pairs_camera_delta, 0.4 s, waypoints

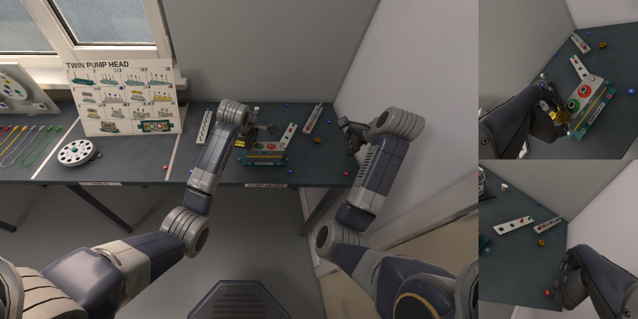R 363 -36 670, -1 62 78, 24 -76 61, 7, tips 17 31 107, 18 63 110, 6 43 75, -9 40 66, -21 39 60. L 40 -62 724, 0 62 78, -36 73 -58, 31, tips 15 -24 124, 24 -70 125, 6 -70 125, -10 -40 66, -22 -39 59. Base. Head 0 52. Camera 636, 0 -61 -79

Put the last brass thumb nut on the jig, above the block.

R: position x=+0 y=+0 z=+0 rotation rx=+0.0 ry=+0.1 rz=+0.0 grip=+89 thumb thumb_x=-1 thumb_y=-42 thumb_z=+16 index index_x=+4 index_y=+42 index_z=+15 middle middle_x=-1 middle_y=+57 middle_z=+51 little little_x=+0 little_y=+0 little_z=+0 | L: position x=+0 y=+0 z=+0 rotation rx=+0.1 ry=-0.4 rz=-0.5 grip=+1 thumb thumb_x=+0 thumb_y=+0 thumb_z=+0 index index_x=+0 index_y=+0 index_z=+0 middle middle_x=+0 middle_y=+0 middle_z=+0 ring ring_x=-1 ring_y=+1 ring_z=+0 little little_x=+0 little_y=+0 little_z=+0 | base forward=-1 left=+0 turn_left=+0.0
